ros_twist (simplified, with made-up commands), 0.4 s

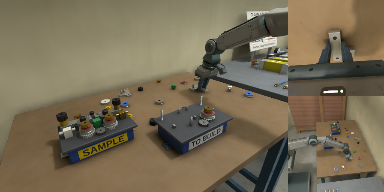R 825 -16 20, 24 -1 -97, 5 100 0, 23. Base. Camera 269 639 359, 80 -43 -42, -49 -87 -5

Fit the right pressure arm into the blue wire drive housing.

twist: {linear: {x: -0.116, y: 0.145, z: 0.113}, angular: {x: 0.00, y: 0.00, z: 1.01}}
gripper: {position: 0.000}
cmd_vel: {linear: {x: 0.000, y: 0.000}, angular: {z: 0.000}}
